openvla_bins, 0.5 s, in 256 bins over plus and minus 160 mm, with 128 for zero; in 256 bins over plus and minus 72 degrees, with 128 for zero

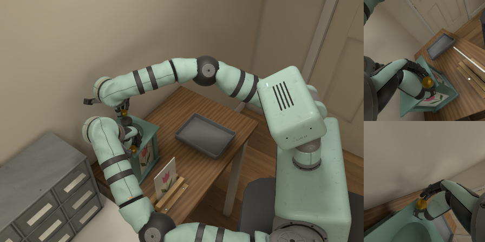R -206 -32 1125, 0 70 72, 17 -71 69, 34, tips 13 16 105, 20 62 106, 5 63 105. L -154 88 1012, 0 69 73, -43 66 -62, 34, tips 13 -16 104, 20 -63 105, 5 -63 105. Base. Camera 990, 0 -69 -72

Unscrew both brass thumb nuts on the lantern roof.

129 128 127 128 128 128 108 128 128 128 128 128 128 128 128 128 129 127 128 128 129 129 110 128 128 128 128 128 128 128 128 128 128 128 128
